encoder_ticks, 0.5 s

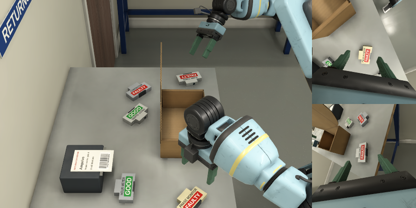R joints 86 82 -38 113 112 -60 5, 518 -336 78, 46 61 -64, 47 -78 -41, 80. L joints 147 38 -96 86 -72 99 -88, 562 228 107, 0 0 -100, -69 72 0, 80. Torso joints 295. Base. Camera 660 844 935, 1 -72 -69, -100 -1 -1
3030,2980,1620,3332,3327,1366,2108,80,3723,2485,952,3031,1225,3175,1047,80,295,0,0,2048

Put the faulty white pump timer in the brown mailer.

3365,2615,1434,3177,3070,821,2403,80,3701,2509,932,2985,1197,3160,1052,80,295,0,0,2048
